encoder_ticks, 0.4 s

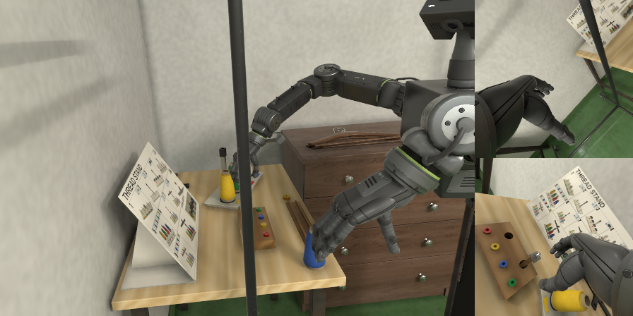R joints 104 49 -118 100 83 -37 20, 572 -181 154, 1 -3 -100, 82 58 -1, 52, tips 12 7 104, 20 71 106, 6 71 105, -9 34 55, -18 33 50. L joints 52 118 -40 126 101 -56 20, 369 422 317, 0 0 -100, -100 0 0, 81, tips 13 10 103, 18 -89 104, 3 -90 105, -11 -90 102, -24 -88 86. Torso joints 679. Base. Camera 476 829 605, 11 -93 -35, -99 -10 -6
3236,2609,705,3182,2989,1627,2272,52,12,7,104,20,71,106,6,71,105,-9,34,55,-18,33,50,2637,3389,1593,3485,3194,1406,2273,81,13,10,103,18,-89,104,3,-90,105,-11,-90,102,-24,-88,86,679,0,0,2048

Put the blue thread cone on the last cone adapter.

3243,2544,718,3381,2752,1546,2642,52,12,7,104,20,71,106,6,72,105,-9,34,55,-17,33,50,2637,3389,1596,3484,3196,1404,2272,81,13,10,103,18,-89,104,3,-89,105,-11,-90,102,-24,-88,86,678,0,0,2048
